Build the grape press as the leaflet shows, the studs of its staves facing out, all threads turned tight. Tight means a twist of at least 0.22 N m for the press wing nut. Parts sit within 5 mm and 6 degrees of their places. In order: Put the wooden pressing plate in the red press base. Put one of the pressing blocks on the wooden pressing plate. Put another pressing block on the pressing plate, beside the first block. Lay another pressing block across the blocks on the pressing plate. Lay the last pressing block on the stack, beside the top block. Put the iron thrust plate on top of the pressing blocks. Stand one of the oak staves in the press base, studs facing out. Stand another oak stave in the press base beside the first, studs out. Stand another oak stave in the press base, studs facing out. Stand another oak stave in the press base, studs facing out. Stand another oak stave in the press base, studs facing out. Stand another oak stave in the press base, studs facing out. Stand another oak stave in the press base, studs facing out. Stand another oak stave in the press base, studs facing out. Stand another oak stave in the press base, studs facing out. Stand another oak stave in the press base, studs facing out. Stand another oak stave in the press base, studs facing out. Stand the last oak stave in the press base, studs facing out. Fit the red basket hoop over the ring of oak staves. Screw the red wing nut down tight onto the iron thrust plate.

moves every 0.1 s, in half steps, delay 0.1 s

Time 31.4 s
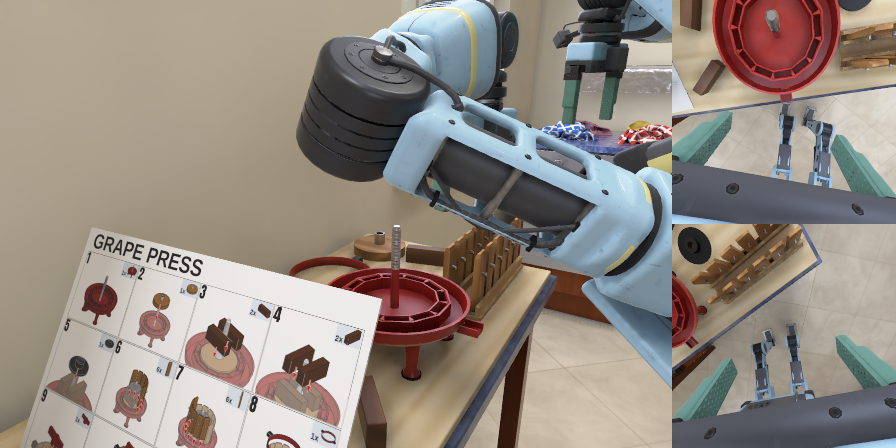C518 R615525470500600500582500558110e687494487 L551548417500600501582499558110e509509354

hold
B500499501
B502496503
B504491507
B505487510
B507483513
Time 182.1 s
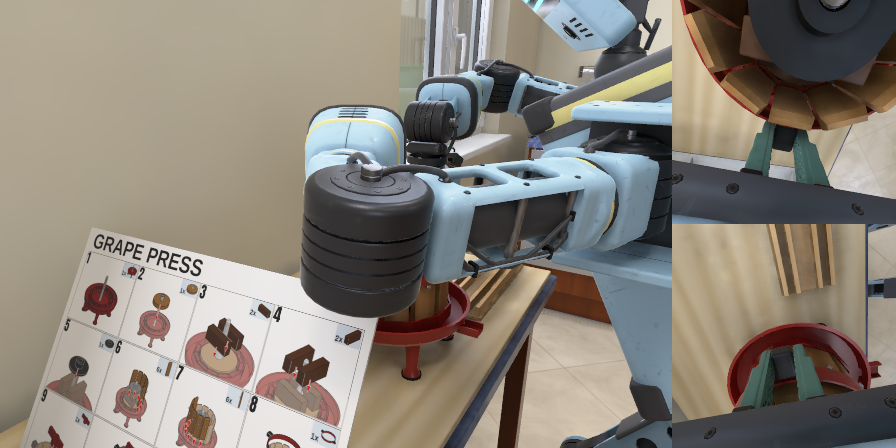C518 R542578457499600498584500446022e586511521 L511578411499600500584501446022e509531335

hold
hold
hold
hold
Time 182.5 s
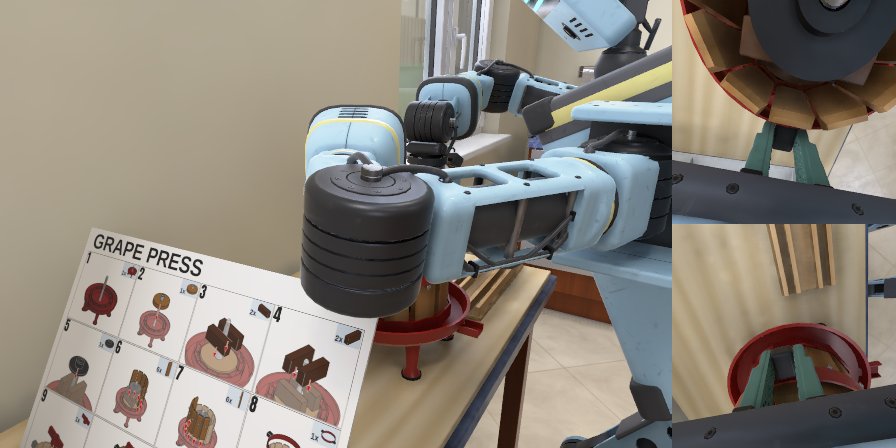C518 R542578457499600498584500446022e586511521 L511578411499600500584501446022e509531335

hold
hold
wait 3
R500498500500500500500 L500500500500500500500
hold
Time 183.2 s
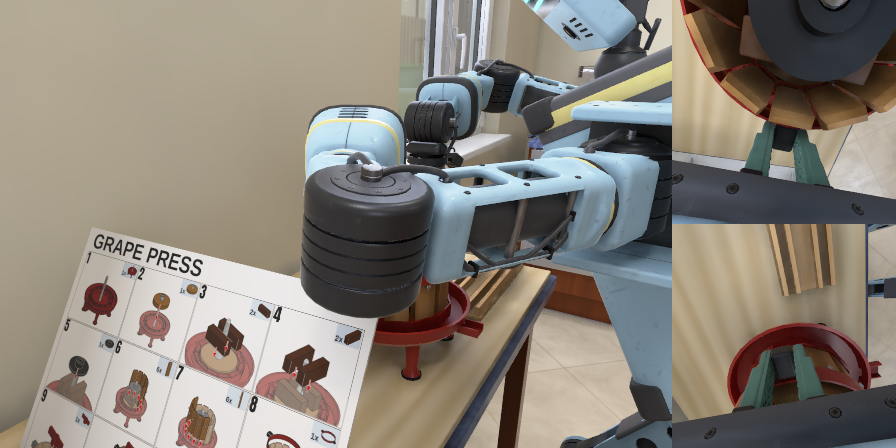C518 R542578457499600498584500446022e586511521 L511578411499600500584501446022e509531335

hold
hold
R500502500500500500516 L499500501500500500516
hold
hold
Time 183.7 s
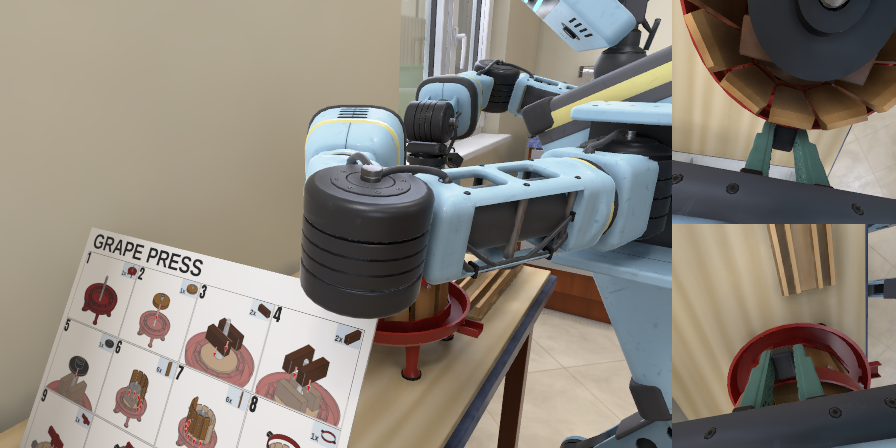C518 R542578457499600498584500446025e586511521 L511578411499600500584501446023e509531335

hold
R500498500 L500500500
R500488500500502500500 L499490499499502501500
R499476501 L496478498
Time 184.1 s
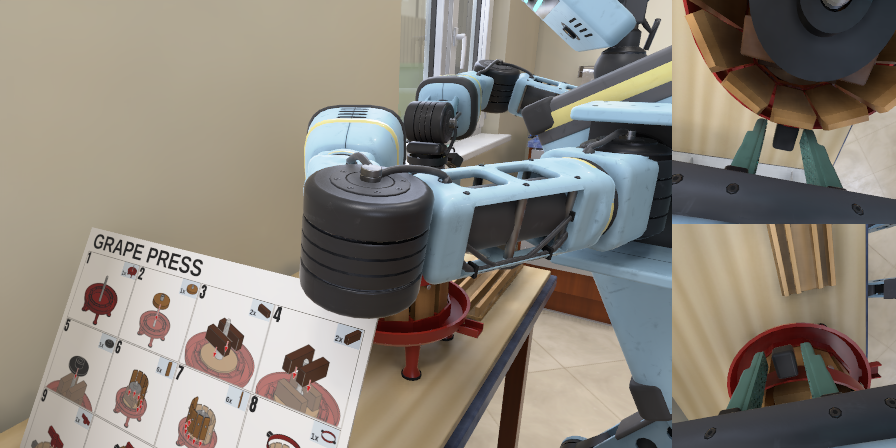C518 R542578457499600498584500446038e586511521 L511578411499600500584501446038e509531335

R504450513 L497456500
R515422527 L499438501
R532412552 L487442509500490500500
R548420575 L470456520500476500500
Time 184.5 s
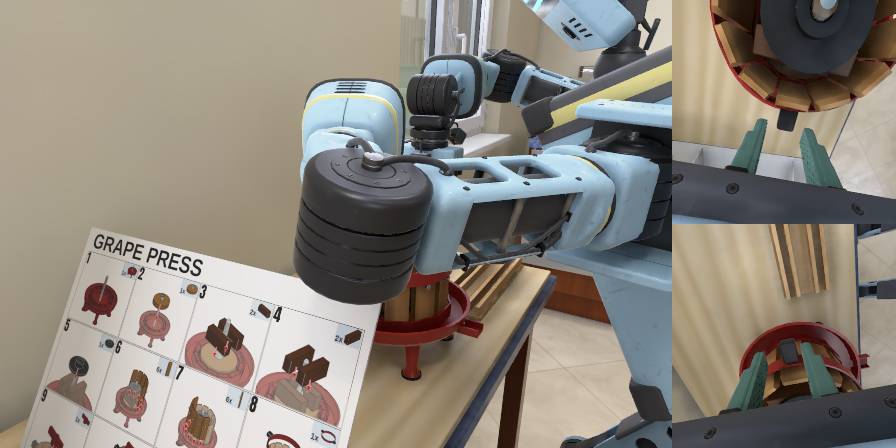C518 R544564461499600498584500445038e589506523 L510567411499600500584501446038e509529336

R556440593 L445476535500460500500
R560458603e586484576 L426494544500444500500
R564470607e595494576 L410506547501430501500e477494549
R567478610e599506572 L402510550501420501540e477494551
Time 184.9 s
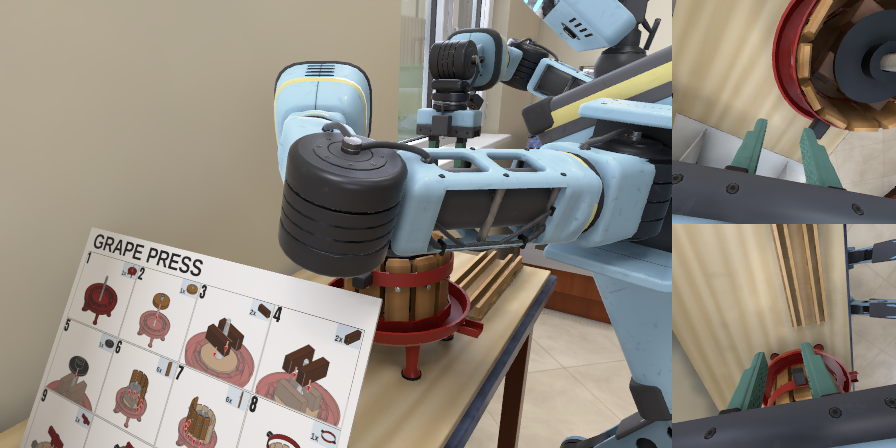C518 R556552482498600498584500445038e606500538 L497563419499600500598500479038e505527344

R567482610500500497500e602512563 L398514548501412501500e479498557
R565480609 L396520544503410503500e482502555
R565480609 L398526534503408503500e485506552
R567480610501500499500 L401530526504406502500e487510550
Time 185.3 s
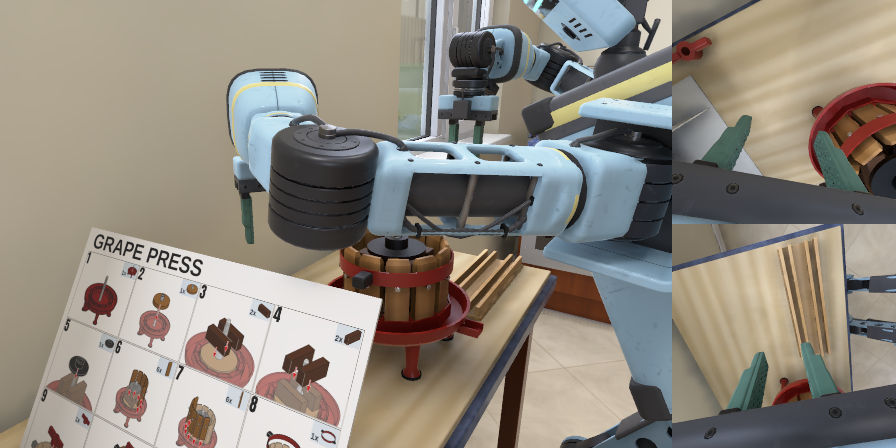C518 R571547506499600498584499446038e629503553 L475566429499600500590501544077e500526356

R567480610 L407536518504406502500e490510545
R567480607 L410544509504406502500e493512539
R560480600 L415550500504406502500
R553484590 L418556491504406502500
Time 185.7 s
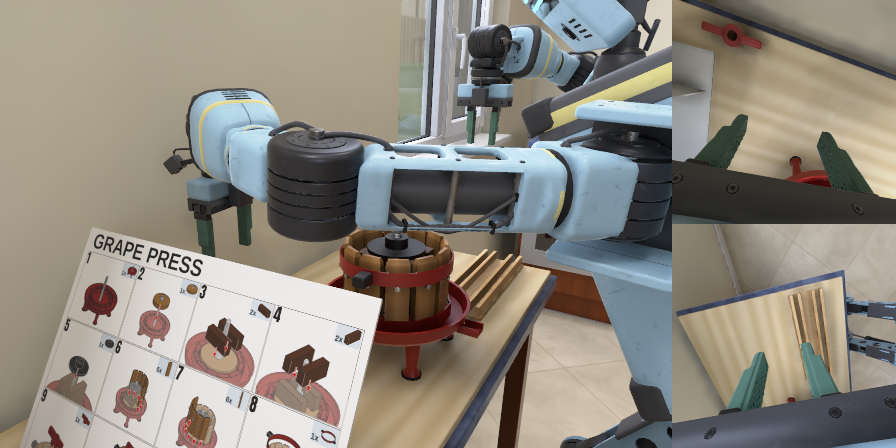C518 R586543529499600498584500446038e653508559 L455575432498600502539499592078e498528367

R540488569 L423562481504406502500
R525492545 L427568475504406499500
R512496522501500499500 L433574463504408499500
L438576457504410502500e501526518
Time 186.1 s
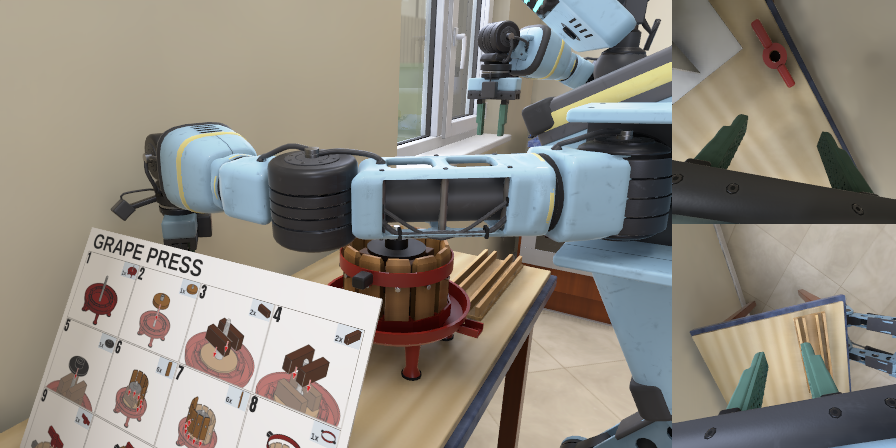C518 R594540543499600498584500446038e665513560 L438589427498600503469497595078e497534374

R500500500 L449566457504420502500
L462554459503434500500
L474542469503454500500
L482526478503470500500
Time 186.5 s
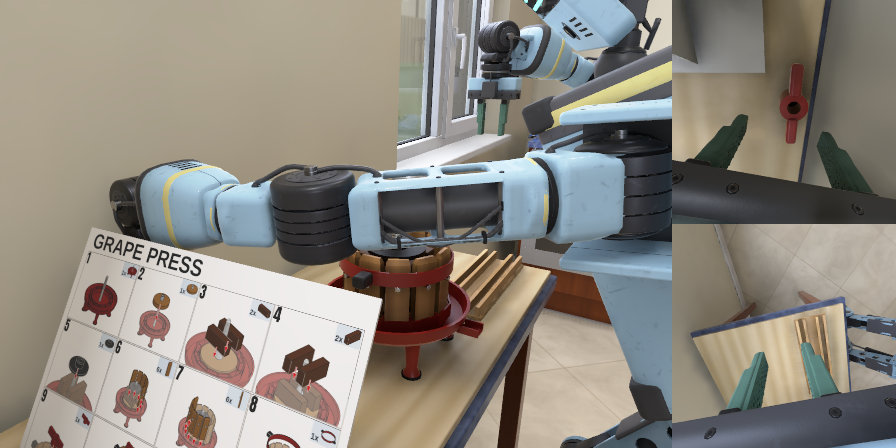C518 R594540543500600498584499446038e665513560 L429602418497600504423495564078e498540379

L490514490501484501500
L497506497
hold
hold
hold
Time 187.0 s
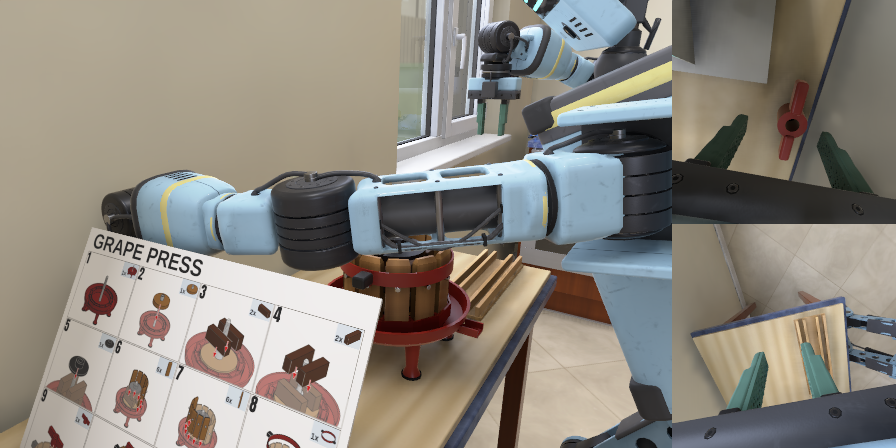C518 R594540543500600498584499446038e665512560 L427605416495600504417494555078e498542380

hold
hold
L501500501
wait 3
L500508497499498499500
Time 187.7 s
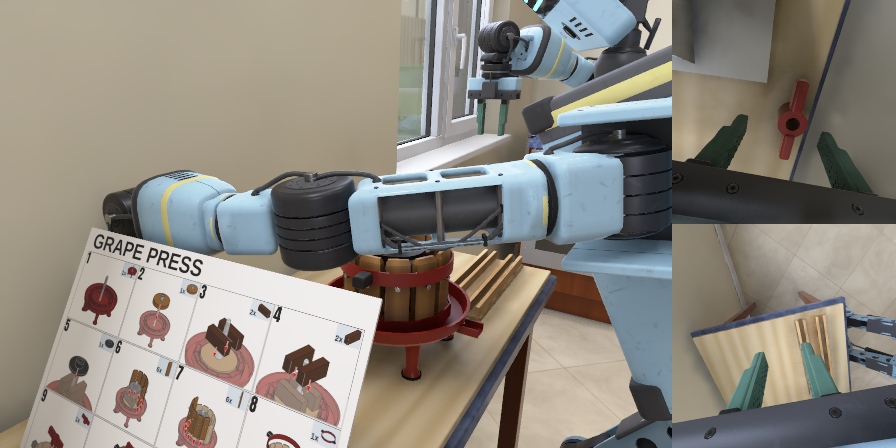C518 R594540543500600498584499446038e665512560 L427605416495600504417494556078e498542379

L502518496
L503530497499498499500
L500538497
L499534499
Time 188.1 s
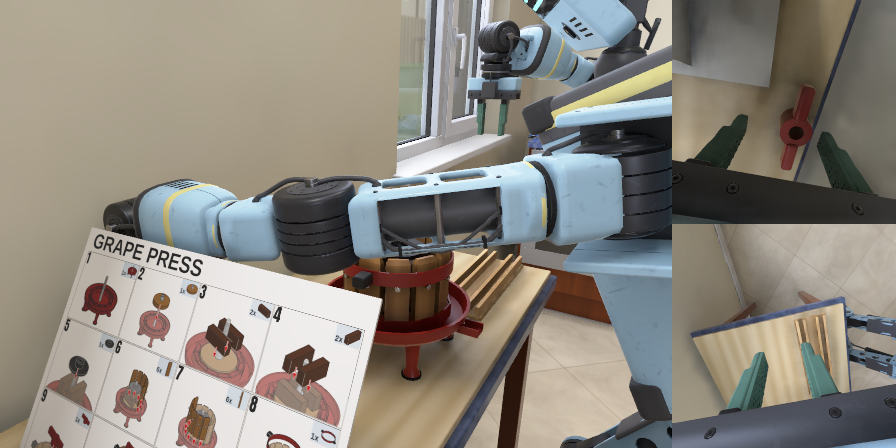C518 R594540543500600499584499446038e665512560 L427610416496600503416495554078e498544381

L499524499499500501460
L499512501499500501460
L501506501500500500460
L501504499500500500460
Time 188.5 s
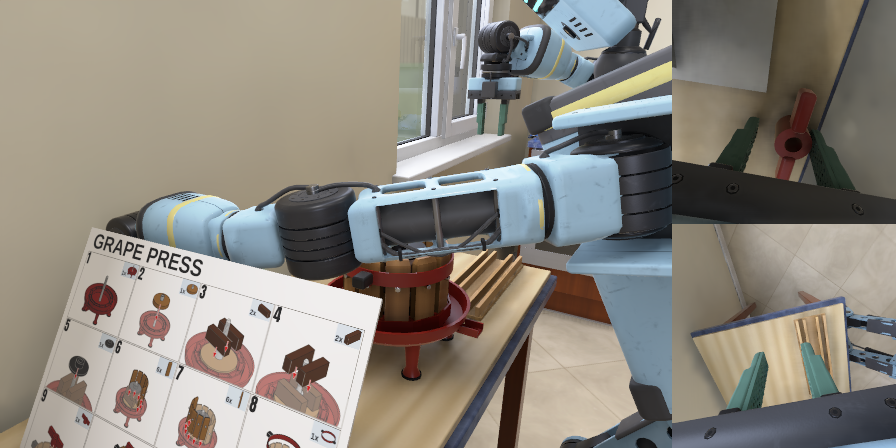C518 R594540543500600499584499446038e665512560 L427614416496600503416495555048e499547383

L502502496500498500460
hold
L499502499500500500500
hold
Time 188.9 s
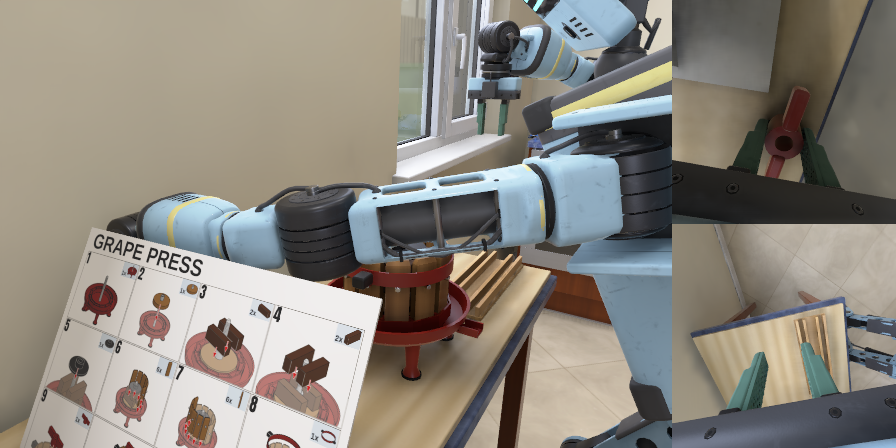C518 R594540543500600498584499446038e665512560 L427614415496600503416495554036e499547383

hold
L500488500
L500470500500502500500
L505438509500508500500
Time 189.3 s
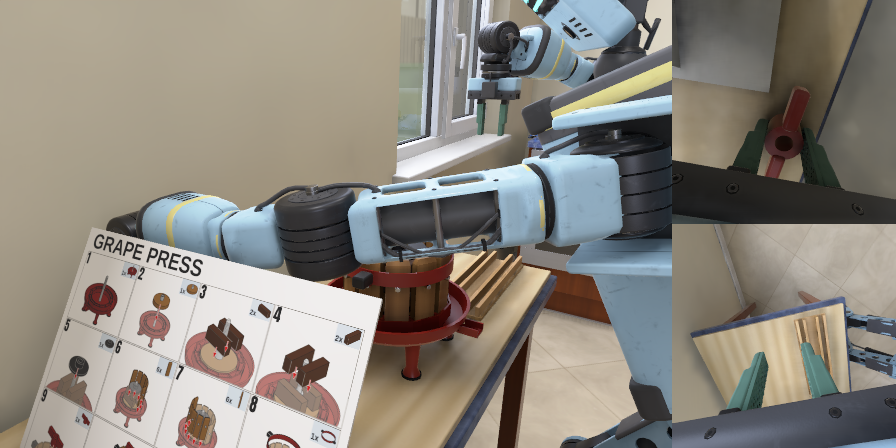C518 R594540543500600498584499446038e665513560 L427613415496600502416496554036e499547382

L515414516500518500500e496456469
L531404528499534501500e494452464
L547406539497550500500e498456469
L562412549497566500500e501462472
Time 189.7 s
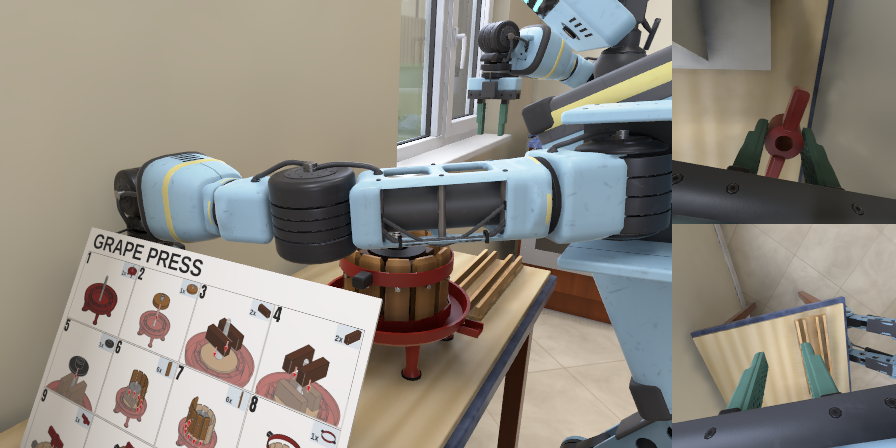C518 R594540543500600499584499446038e665513560 L432595420496600502428496570036e498539376

L577424554497576500500e499470479
L587436553497584500500e502476479
L596446548497588500500e501480483
L603454541496588498500e502482485
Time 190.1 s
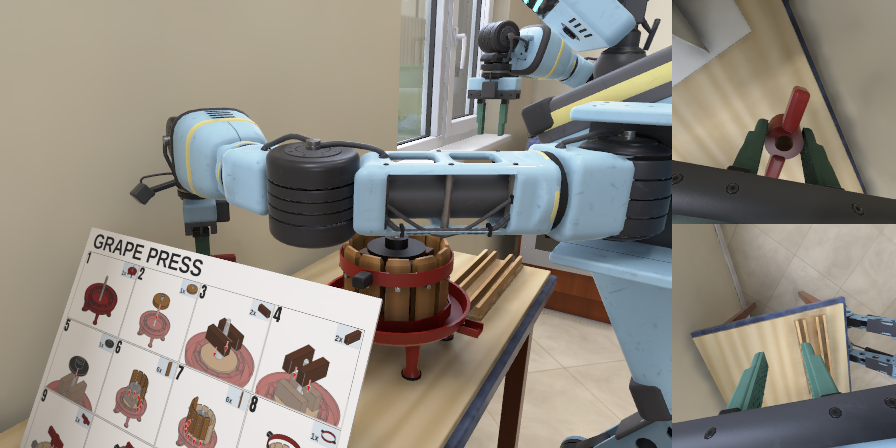C518 R594540543500600498584499446038e665513560 L449580431497600502480498598036e498532370

L608454534496590498500e503482483
L612454524496588498500e503486483
L614456517497586497500e503486486
L613458510497584497500e503486486
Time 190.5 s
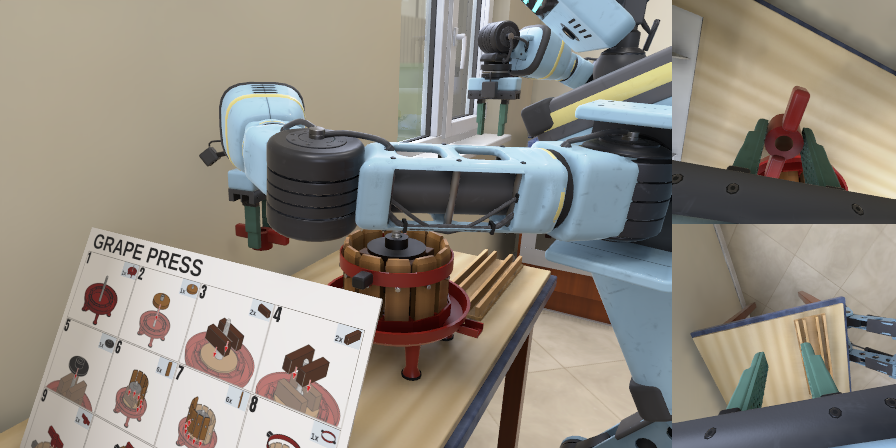C518 R594540543500600498584499446038e665513560 L473570438498600500545501589036e498528366

L613460504499580499500e503484486
L615462497497578497500e503482492
L615460492497576497500
L614462487499572499500
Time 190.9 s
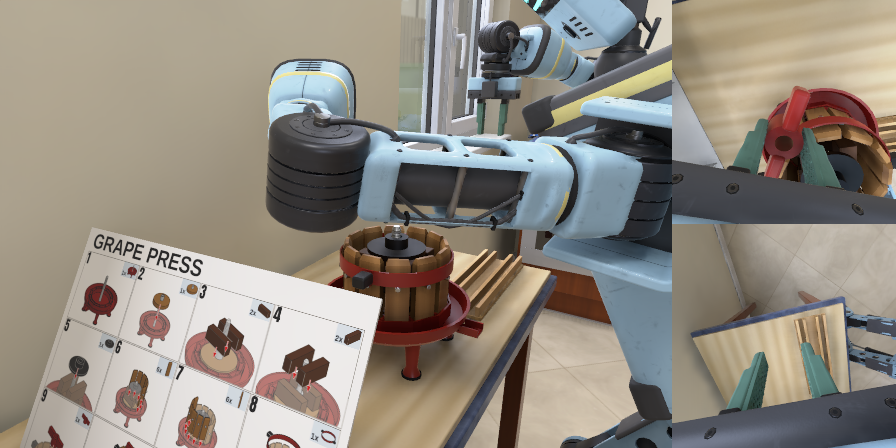C518 R594540543500600499584499446038e665512560 L498561438498600500588502548036e499524364

L608468484500566497500
L594478484499556496500
L576492485497546497500
L548508491499530499500
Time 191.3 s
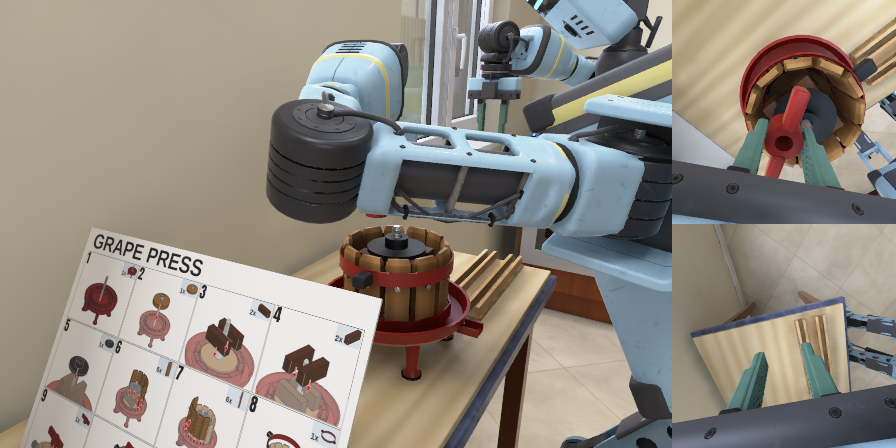C518 R594540543500600498584499446038e665512560 L520556434499600500600501503036e499522364

L524516497500514497500
L508512500
hold
L501498501
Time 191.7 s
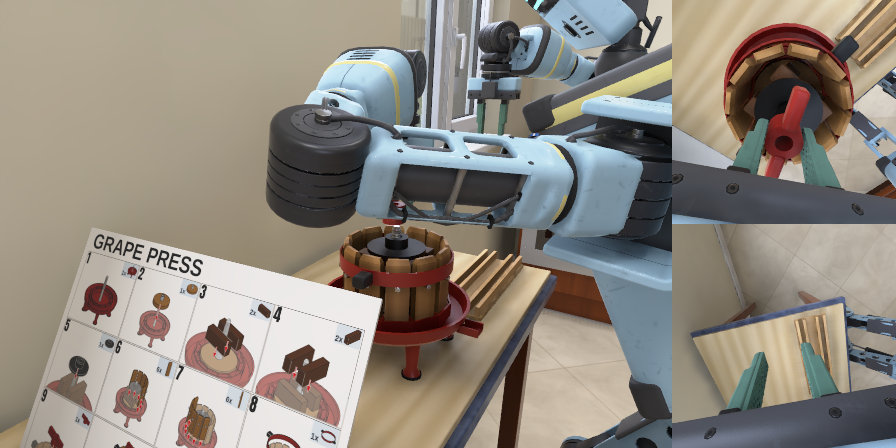C518 R594540543500600498584499446038e665512560 L525559433500600499600500493036e499523364

hold
hold
hold
L504502502500500503500
L508508503501502504500
